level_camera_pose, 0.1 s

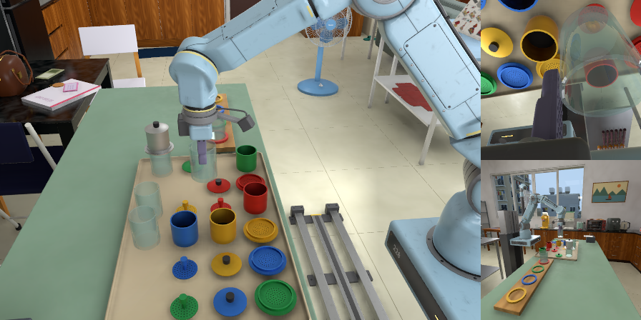R -79 418 667, 0 100 0, -9 0 100, 57. Base. Camera 1428, 0 54 84, 100 0 0
R480605417500600500491500600057 B500500500

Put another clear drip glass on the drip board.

R480604417500600500491500600048 B500494500
